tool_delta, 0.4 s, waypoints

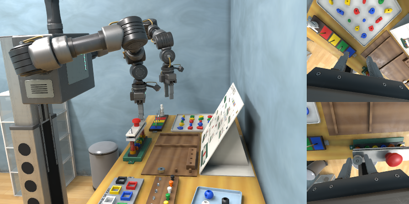R -78 370 1307, 0 100 0, -1 0 -100, 37. L 64 320 1481, 0 100 0, 34 0 -94, 54. Base. Camera 502, -1 23 97, 100 6 0

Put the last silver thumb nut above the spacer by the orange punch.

R507515463500500492500 L500500500 B500500500
